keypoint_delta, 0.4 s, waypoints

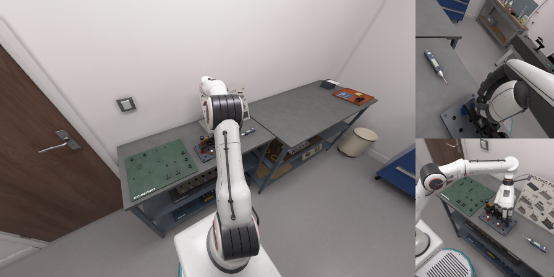R 121 588 693, 0 100 0, 84 0 -55, 19, tips 23 46 177, 34 86 178, 8 86 177, -15 61 79, -32 60 72. Base. Head -28 45. Camera 745, 0 70 71, 100 0 0

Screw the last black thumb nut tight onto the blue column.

R502500501517500496480500498t501515496i499492498m501494497r500500500l501500500 B500500500 E500500
